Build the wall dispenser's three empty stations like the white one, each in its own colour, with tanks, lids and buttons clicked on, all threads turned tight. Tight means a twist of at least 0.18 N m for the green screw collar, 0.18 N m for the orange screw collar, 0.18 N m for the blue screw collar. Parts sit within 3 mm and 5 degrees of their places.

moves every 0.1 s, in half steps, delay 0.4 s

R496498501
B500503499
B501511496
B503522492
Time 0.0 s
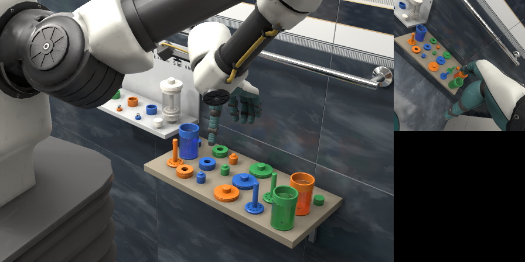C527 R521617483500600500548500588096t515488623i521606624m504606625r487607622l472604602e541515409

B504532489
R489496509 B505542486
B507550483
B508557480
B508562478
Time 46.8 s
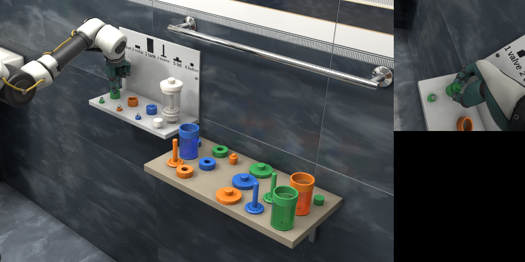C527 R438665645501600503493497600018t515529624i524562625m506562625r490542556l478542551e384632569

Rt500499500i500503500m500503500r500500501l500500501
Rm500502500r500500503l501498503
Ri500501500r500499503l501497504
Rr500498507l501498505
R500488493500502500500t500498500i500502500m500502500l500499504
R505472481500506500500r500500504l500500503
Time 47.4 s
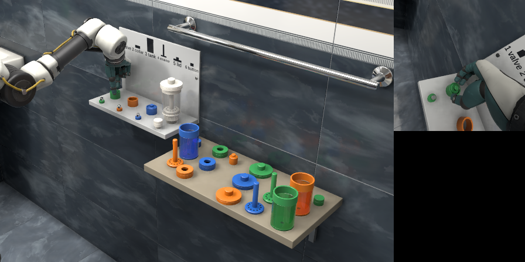C527 R438665645501600503493497600028t515524624i524568625m506568625r490542556l478542551e384632569

R516464458500512500500m500502500r500500502
R526464432500520500500r500500502l500500502
R536472412498526501500
R539478400498528501500
R541482396498530501500
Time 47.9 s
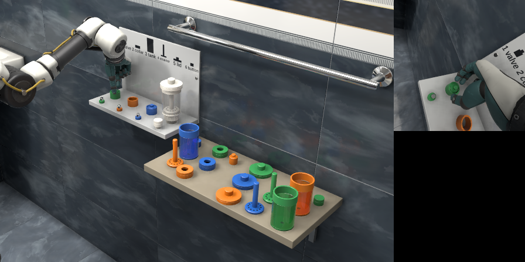C527 R439663644501600503495497600032t515523624i524570625m506570625r490540564l479539557e384633568

R542484394498530501500
R544484396498532501500
R545488398497532500500
R547492401500532500500
R551498403500534500500
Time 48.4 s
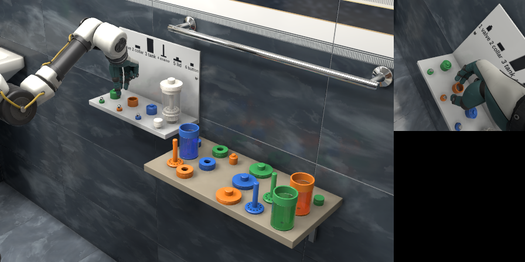C527 R448657623501600503516497599033t515523624i524571625m506571625r490540566l478539559e388640552

R555504405498534501500
R562508410498536501500
R573506424498536501500
R585506443500538500500
R597504459500538500500
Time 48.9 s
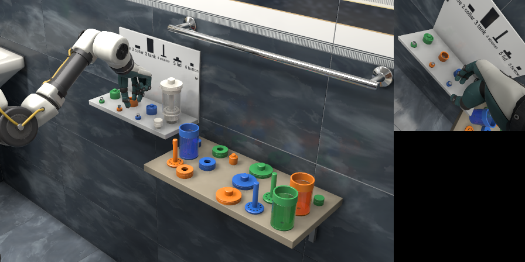C527 R460655597502600502543498590033t515523624i524571625m506571625r490540566l478539559e397641526

R604504468499538498500
R609504474497540500500
R609506477497540500500
R598504480500534500500
R578502483499528498500
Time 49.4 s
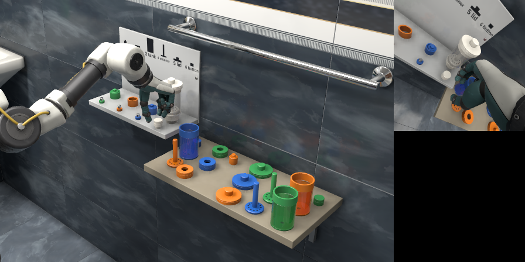C527 R479658579500600501569499572033t515523624i524571625m506571625r490540566l478539559e404634513

R549500488499518498500
R519498495
R503496500500502497500
hold
hold
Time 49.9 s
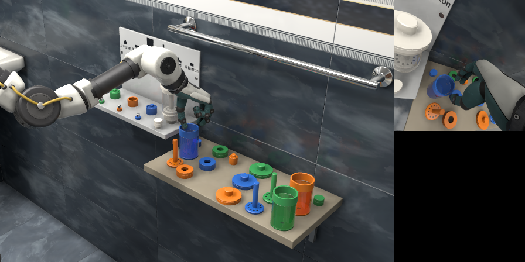C527 R505660573499600500588500548033t515523624i524571625m506571625r490540566l478539559e413626526

hold
hold
R496496501
hold
hold
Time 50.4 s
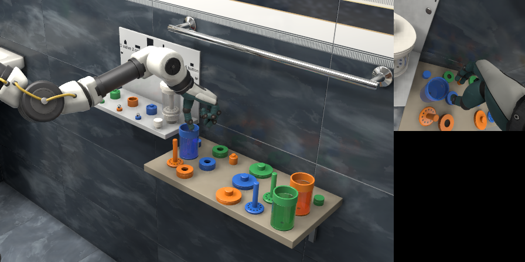C527 R508660573500600500589500545033t515523624i524571625m506571625r490540566l478539559e414625528

hold
B502496500
B507485500
B514471500
B519461499
B520460499
B517467499
B510481500
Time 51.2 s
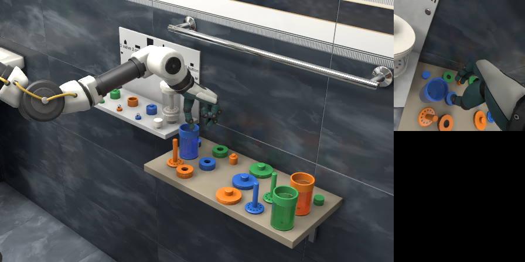C527 R509659573501600500589499545033t515523624i524571625m506571625r490540566l478539559e417625528

hold
hold
hold
hold
hold
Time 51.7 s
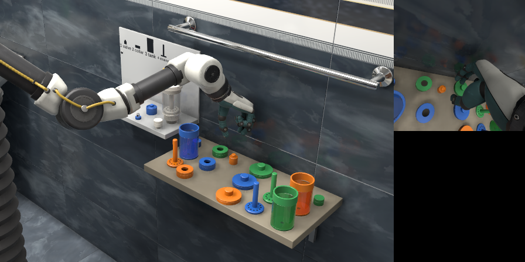C527 R532662566499600501590500545033t515523624i524571625m506571625r490540566l478539559e436625522

hold
hold
hold
hold
hold
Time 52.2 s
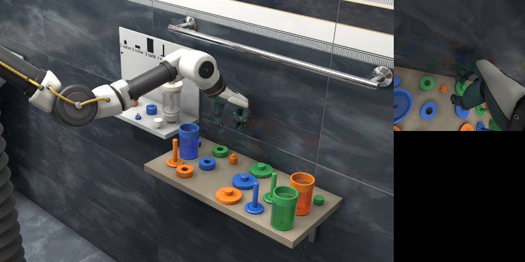C527 R528659567501600500589499545033t515523624i524571625m506571625r490540566l478539559e435625523

R497496500
R500508500
R501528504
R503550508
R507566510
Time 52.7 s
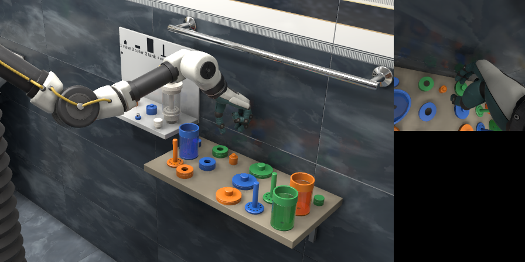C527 R529660567500600500589499545033t515523624i524571625m506571625r490540566l478539559e435625523

R507574510
R506574508
R502560506
R500536503
R497516500
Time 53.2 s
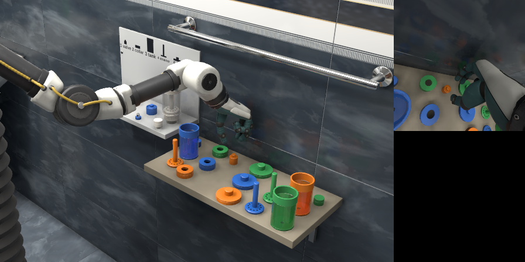C527 R530667568500600500589500545033t515523624i524571625m506571625r490540566l478539559e435625526

hold
hold
hold
Rt500505500i500495500m500495500
hold
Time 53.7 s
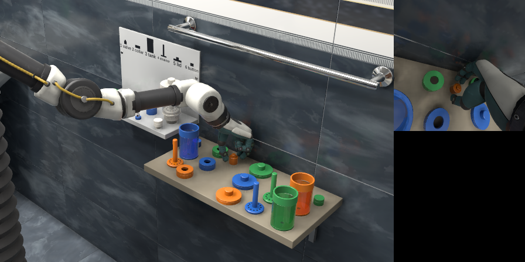C527 R532683570500600500589500545033t515523624i524571625m506571625r490540566l478539559e435624532

R497498500t500505500i500495500
Rt500505500i500495500m500495500
Rt500504500i500495500m500495500
Rt500502500i500498500m500498500
Rt500504499i500498499
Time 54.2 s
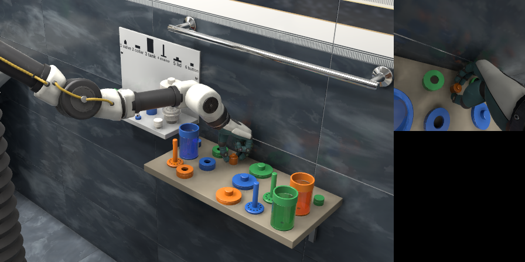C527 R532683569500600500589500545025t515527624i524567625m506567625r490540566l478539559e435624532

Rt501509497i499497498m500498498r500500497l501501498
Rt501511497i499495499m500496498
Ri499495499l501501497
Rt500508498r500500497
Rl500500498
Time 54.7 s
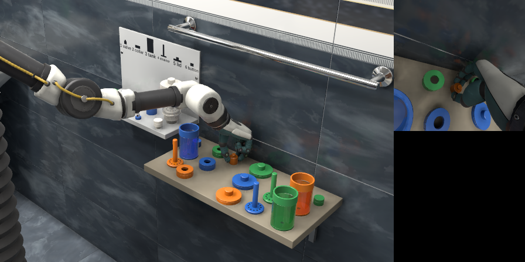C527 R532683570500600500589500545019t515529625i524564625m506564625r490540566l478539559e435624532

Rr500500497l500500498
Rr500500497l500500498
hold
Rt501508498r499501497l500501498
hold
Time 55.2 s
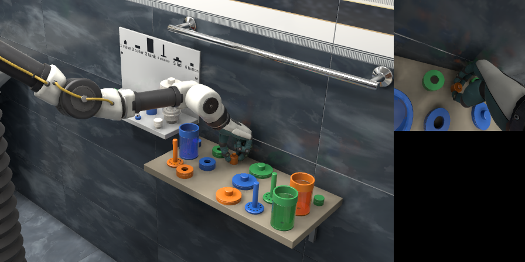C527 R532683570500600500589500545018t515531624i524564625m506564625r490541561l479540556e435624532

R496494498
Rr500501498l500501498
R496494498
hold
hold
R493476500
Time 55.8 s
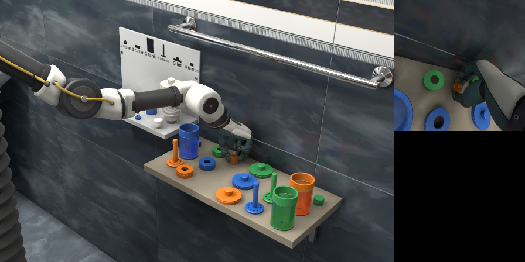C527 R532683569500600500589500545018t515531624i524563625m506564625r490541557l478541553e435624532

R491456502500498500500
R486436501500496500500
R478430501500492500500
R477436503500492500500
R481452502500494500500i499494498m500495498r500501500
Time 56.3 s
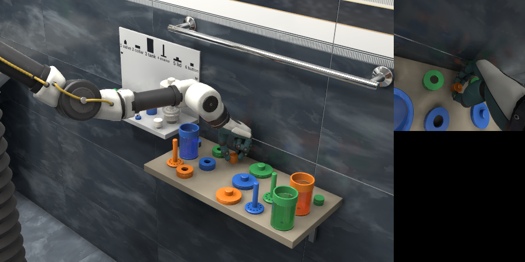C527 R531681569500600500589500545018t515531624i524563625m506564625r490542556l478542551e435624531

R488472501t501509497
hold
hold
R497496500
hold
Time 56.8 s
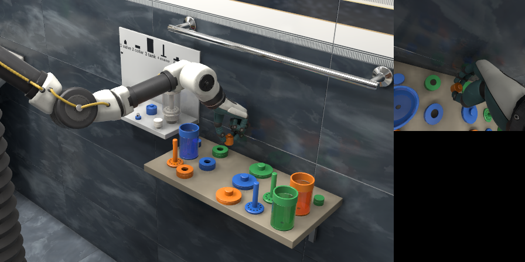C527 R528667570501600500587499549018t515531624i524563625m507564625r490542556l478542551e434627525

R484488502500494500500
R460474508500486500500
R434458516500476500500
R412448520500468500500
R400444521500464500500
R391444523498462501500
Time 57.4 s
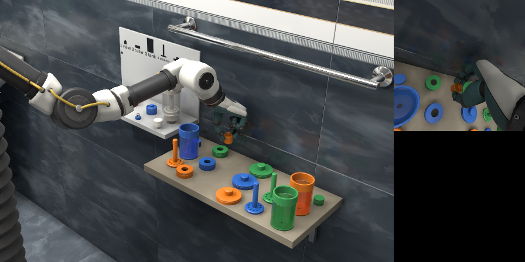C527 R527667570500600500586500550017t515530624i524563625m507563624r490543556l478542551e434627524

R390452524498464501500
R385458525500464503500
R385464525501466502500
R384466526501468502500
R388472531501468502500
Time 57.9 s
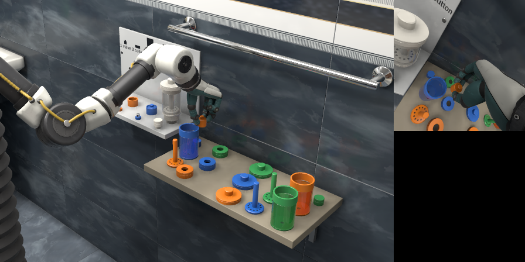C527 R507655575501600500571499571017t515530624i524563625m507563624r490543556l478542551e429633512

R392476537500468503500
R410488554498468501500
R433504577500470500500
R451518598500470500500
R462526608500470500500
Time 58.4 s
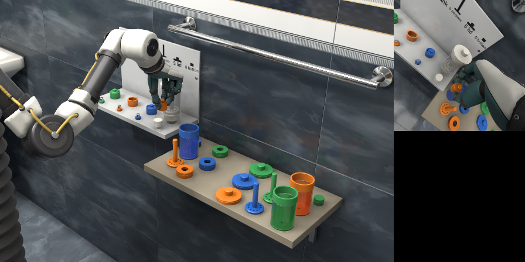C527 R479647581501600500548499588017t515530624i524563625m507563624r490543556l478542551e422637507

R464528611499468498500
R464528611500468497500
R464528608500470497500t502510498m499496499
R466530607502470499500
R471530590502474499500
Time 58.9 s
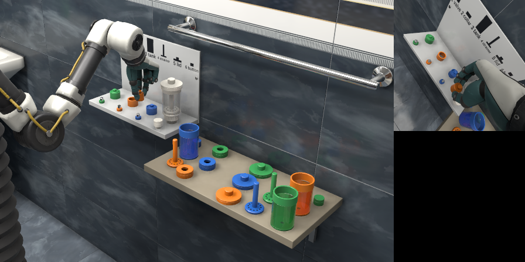C527 R463649600501600500524500597017t515530624i524563625m507563624r490543556l478542551e410644532

R479530564500482497500
R486522538500490497500
Rt501508498i499495499m500497499
Rt501506498i500496499m500498499
hold
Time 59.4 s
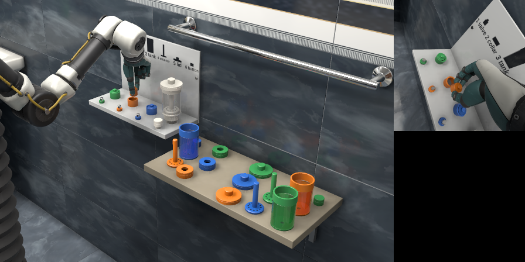C527 R456657624502600500499500600017t516531624i524563625m506563625r490543556l478542551e401639556

R497498500t500506498
hold
R499506498501500502500
R500512497501500504500
R500518497
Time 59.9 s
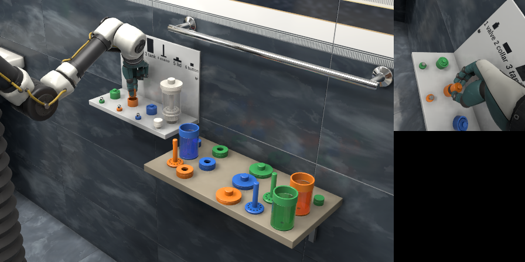C527 R454661631503600500493500600018t516530624i524563625m506563625r490543556l478542551e400637559

R500516500
hold
hold
R497500500t501508498i499496499m500497499
hold
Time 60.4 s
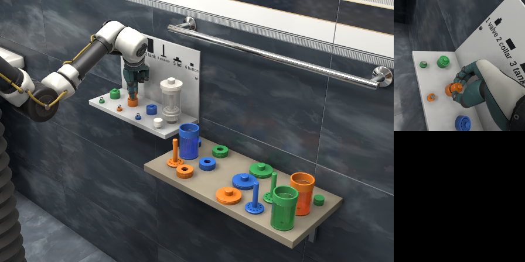C527 R454664631501600501493499600018t515530624i524563625m506564625r490543556l478542551e401638558

hold
Rt500504499i499498499m500498499
Rt500499500i501500500m500501500
Rt500498500i500502500m500502500
Rt500496500i500504500m500504500
Rm500504500
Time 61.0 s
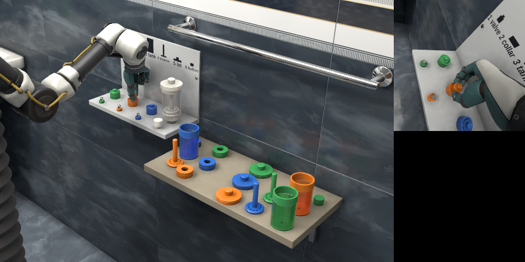C527 R454665631501600501493499600017t515530624i524562625m506563625r490543556l478542551e401638558

Rt500498500
hold
hold
Ri500502500r500499502l500499501
Rr500497503l500500503
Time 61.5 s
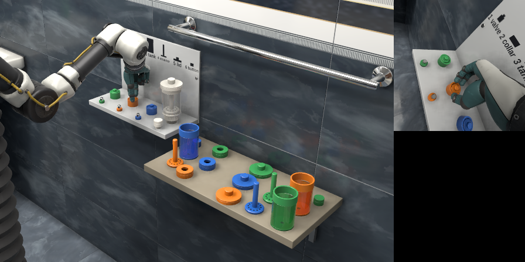C527 R454665631501600501493499600024t515526624i524565625m506566624r490543556l478542551e401638558

R498484494t500488501i500514501m500513501r500498506l500499503
R499466483t500486501i500514501m500514501r500499504l501498506
R502452460500502500500t500488500r500500503
R506446435500506500500r500501504l500500503
R510448414500508500500l500500502
R511452403500508500500r500500502
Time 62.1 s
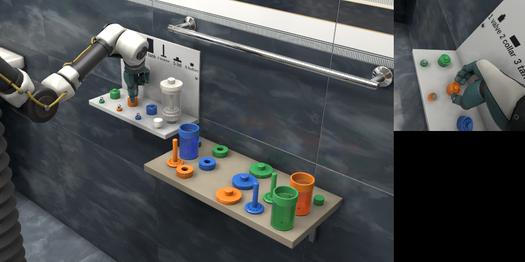C527 R454665631501600501493499600031t515524624i524570625m506570625r490540559l478541553e401638558

R517464401498512501500r500500502
R527478401498516501500m501500500
R537492404498522501500r500500501l501499501
R544502406498526501500
R548508405498528501500
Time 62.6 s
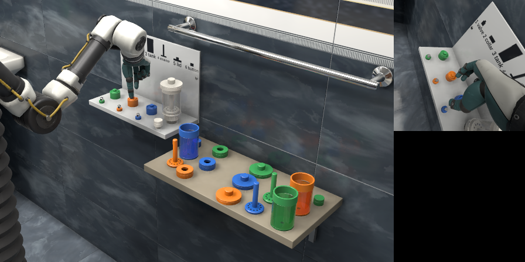C527 R457653615501600501498499600054t515512624i524581626m506582625r490541565l478540559e405642546

R550510404501526502500
R554510406500524500500
R559512409500520500500
R562514417500514500500
R570516421500508500500
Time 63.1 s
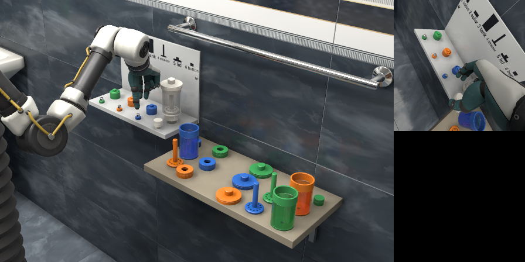C527 R466652590500600500517500599054t515512624i524582626m507582625r490541566l479539560e417642516

R574516426
R580518426
R571516435
R558512448
R536506468
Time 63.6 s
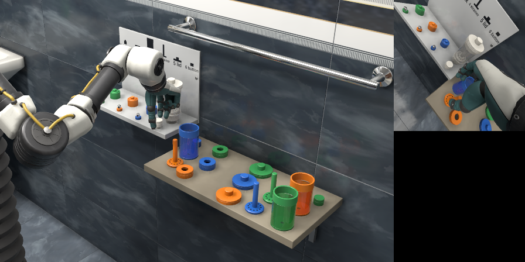C527 R480655570500600500531500595054t515512624i524582626m507582625r490541566l479539560e427625484

R515502483
hold
hold
hold
hold
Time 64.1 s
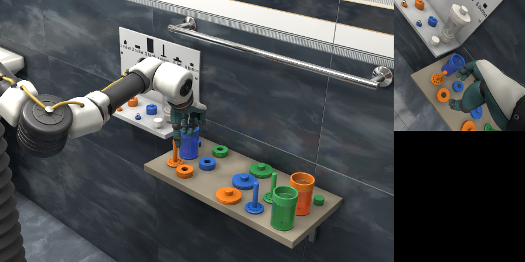C527 R498660554500600500531500595054t515512624i524582626m507582625r490541566l479539560e432614477

hold
R500498503
hold
R498498504
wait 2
R497496500
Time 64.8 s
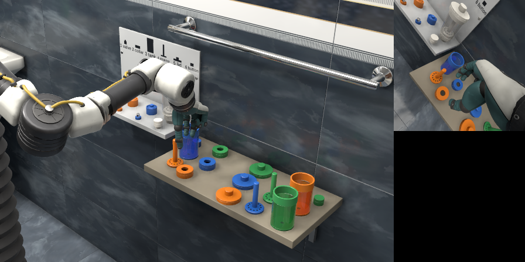C527 R498660553500600500531500595055t515512624i524582626m507582625r490541566l479539560e432614477

R497500500
R497518500
R497542500500502500500
R497564500
R497578500
R497580500
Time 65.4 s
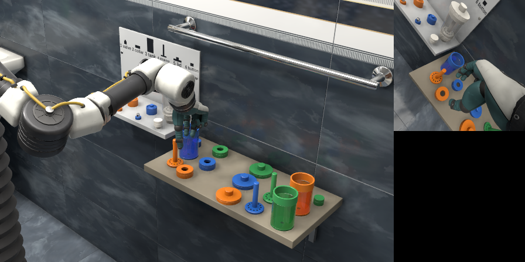C527 R498661553500600500531500595055t515512624i524582626m507582625r490541566l479539560e432614478

R497572500
R498550501
R498528501
R498510501
R497502500
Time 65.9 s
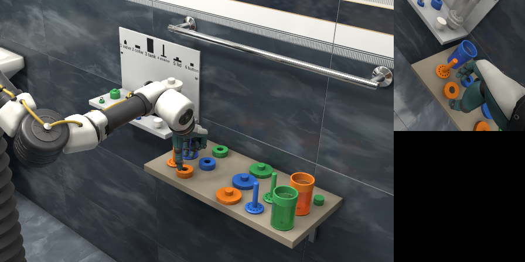C527 R498678553500600500532500595054t515512624i524582626m507582625r490541566l479539560e427624483

hold
Rt500505500i500495500m500495500
hold
Rt500505500i500495500m500495500
Rt500504500i500494500m500495500
Rt500504500m500495500
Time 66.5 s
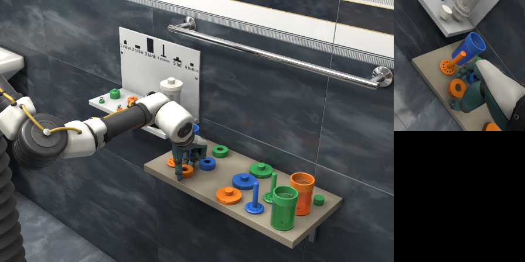C527 R498685553500600500532500595055t515512624i524582626m507582625r490541566l479539560e425628487

hold
Rt500502500m500499500
Rt501508499i499496499m499497499r500500498l500501498
R498498501t501514498i499494499m499494498r500500497l500500497
Rt501515498i499493499l501500497
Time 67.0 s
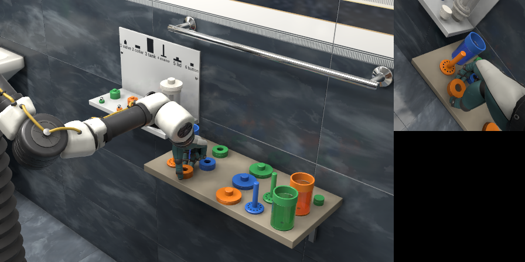C527 R498685553500600500532500595042t515517624i524575626m507575626r490541566l479539560e425628487

Rt501515497i499492498m500492498r500500497l501500497
Ri499491498r500500497
Rl500500498
Rt500515497r500500497l500500498
hold
Rr499500497l500501498
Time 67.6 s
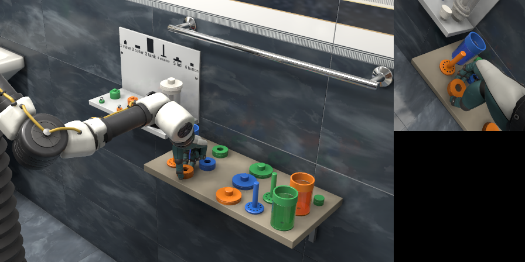C527 R498685553500600500532500595039t515519624i524573626m506573625r490540563l479539557e425629487

R497480500
R497452500500498500500
R494420499500494500500r500501498l500501499
R490398503500486500500
R475394514500478500500
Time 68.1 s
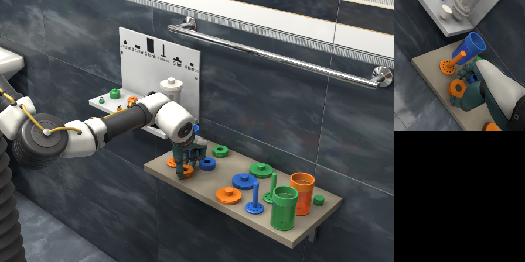C527 R498685553500600500532500595038t515519624i524572625m506573625r490540558l479540553e425629487

R460406530500472500500r500502499l500501499
R450432543500472500500
R449460549500476500500
R460482540501484502500
R480494520
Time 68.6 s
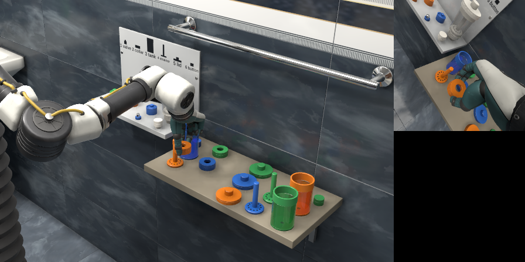C527 R497667554500600500524500597038t515519624i524572625m506573625r490541557l478541552e430618480

R494496505500498500500
hold
hold
B500500501
B496504510
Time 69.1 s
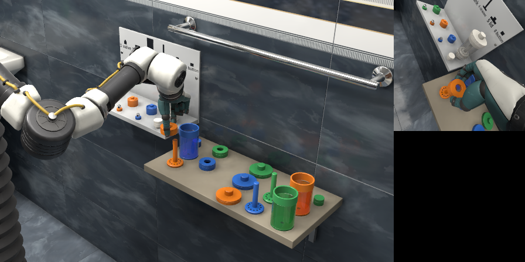C527 R487657563500600500507500600038t515519624i524572625m506573625r490543556l478542551e432619483

B489510527
R494494502 B481516544
B475520556
B474522560
B475521558
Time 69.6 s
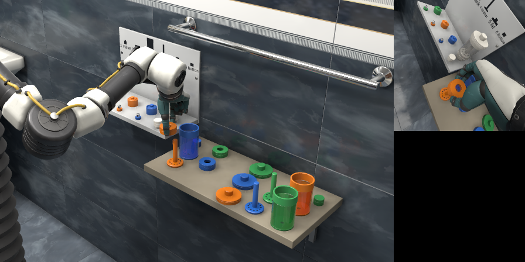C527 R486658566500600500505500600038t515519624i524572625m506573625r490543556l478542551e431619484

B479518549
B485512534
B494505515
hold
hold
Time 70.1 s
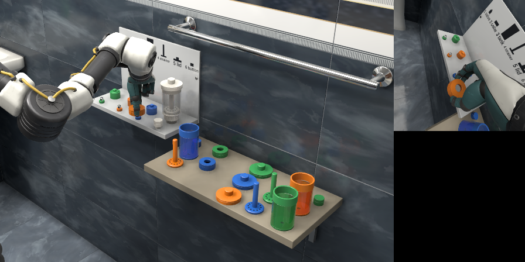C527 R460657593500600500484500599038t515519624i524572625m506573625r490543556l478542551e426619500

hold
hold
hold
hold
hold
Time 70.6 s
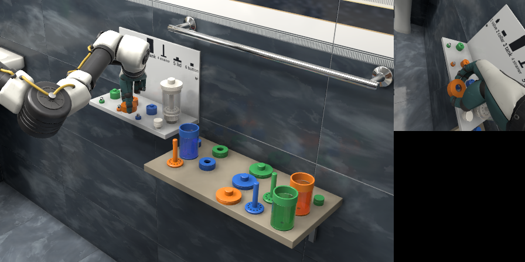C527 R456658597500600500480500598038t515519624i524572625m506573625r490543556l478542551e423619505

hold
R494496528500494500500
R489492559500486500500
R485492592502478499500
R484494608500476497500
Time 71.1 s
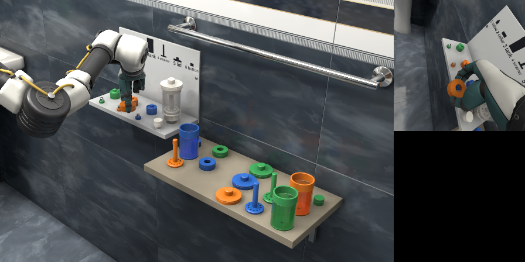C527 R455657598500600500480500598038t515519624i524572625m506573625r490543556l478542551e423619506

R490502616500476497500
R499510607499478498500
R505518582500482500500
R504518555502488499500
R504512525500494497500
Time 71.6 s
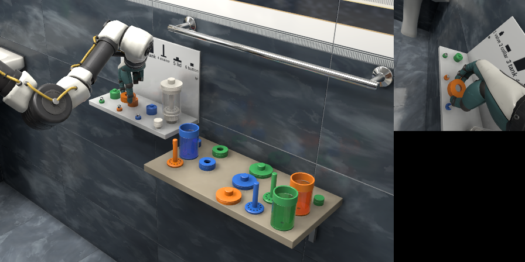C527 R453657616500600501466499594038t515519624i524572625m506573625r490543556l478542551e417629530

hold
hold
hold
hold
hold
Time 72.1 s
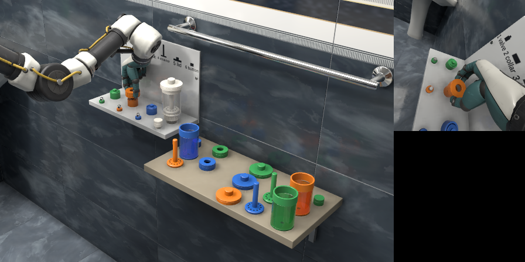C527 R454661632500600500456500590038t515519624i524572625m506573625r490543556l478542551e412624556

hold
R498494497
hold
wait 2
R494506499501500502500
R494516499
